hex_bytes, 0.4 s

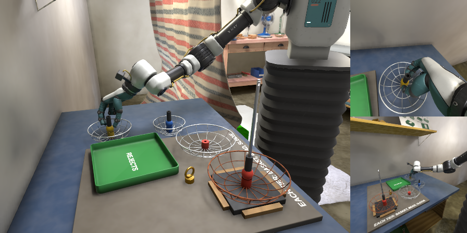R -247 371 803, -16 93 -34, -90 0 43, 34, tips 15 22 125, 24 71 125, 7 71 126, -10 40 66, -22 39 60. Base. Camera 1290, -1 40 92, 100 2 0

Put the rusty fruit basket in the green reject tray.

9416F05B783E80C73C9F4800800800800800800800800800800800800800800800800800800
